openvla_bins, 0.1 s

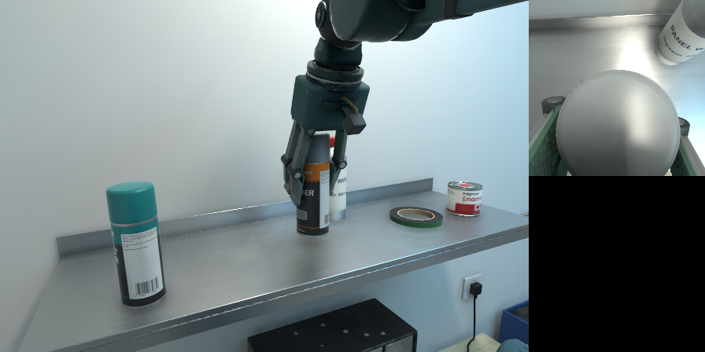R 93 17 650, -9 83 56, 95 -10 29, 65. Camera 286, -3 -97 -22

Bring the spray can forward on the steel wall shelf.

119 130 121 128 127 128 90
